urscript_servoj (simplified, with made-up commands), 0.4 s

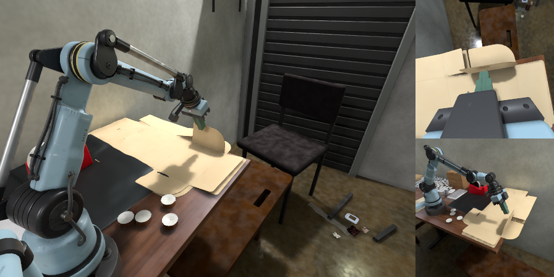R joints -30 37 117 -5 65 12, 497 266 103, 41 14 -90, 33 -94 0, 0. Camera 54 -368 492, 52 69 -50, 80 -60 0
servoj([-0.5221, 0.6416, 2.0488, -0.0915, 1.1276, 0.2051])
rq_move(255)

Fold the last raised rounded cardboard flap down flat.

servoj([-0.5124, 0.7534, 1.9860, -0.0865, 1.1261, 0.1947])
